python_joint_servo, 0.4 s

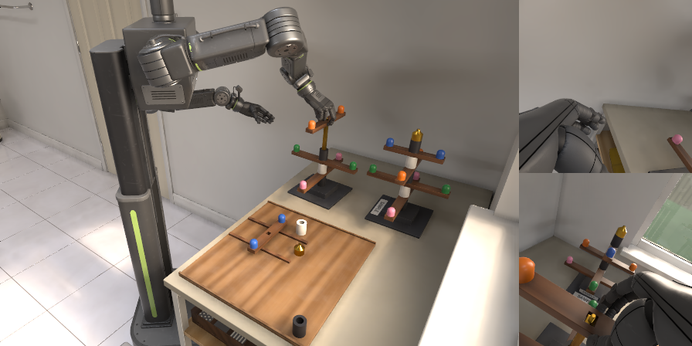R joints 106 6 -124 96 65 -73 147, 554 2 290, 19 20 -96, 72 -69 0, 23, tips 13 21 104, 20 56 105, 5 56 105, -8 36 47, -18 35 43. L joints -40 15 13 134 21 -36 76, 370 260 200, 61 -61 -51, -63 -76 16, 81, tips 13 10 103, 18 -89 104, 3 -90 105, -11 -90 102, -24 -88 86. Torso joints 877. Base. Camera 257 -1151 742, 5 87 -49, 100 -6 -1
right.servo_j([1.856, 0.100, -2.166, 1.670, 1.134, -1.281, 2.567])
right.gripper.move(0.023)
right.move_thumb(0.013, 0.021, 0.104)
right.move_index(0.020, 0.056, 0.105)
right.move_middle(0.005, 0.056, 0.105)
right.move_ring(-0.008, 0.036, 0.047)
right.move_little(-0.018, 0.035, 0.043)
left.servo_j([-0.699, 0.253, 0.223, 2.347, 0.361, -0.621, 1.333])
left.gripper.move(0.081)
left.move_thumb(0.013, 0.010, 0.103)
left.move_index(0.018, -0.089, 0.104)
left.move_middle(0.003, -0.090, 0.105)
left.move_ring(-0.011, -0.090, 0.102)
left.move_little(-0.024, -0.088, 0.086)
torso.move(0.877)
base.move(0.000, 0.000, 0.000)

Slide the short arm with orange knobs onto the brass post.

right.servo_j([1.756, 0.065, -2.230, 1.612, 1.049, -1.225, 2.614])
right.gripper.move(0.008)
right.move_thumb(0.015, 0.039, 0.099)
right.move_index(0.019, 0.046, 0.102)
right.move_middle(0.005, 0.047, 0.102)
right.move_ring(-0.008, 0.036, 0.046)
left.servo_j([-0.699, 0.253, 0.222, 2.344, 0.361, -0.619, 1.333])
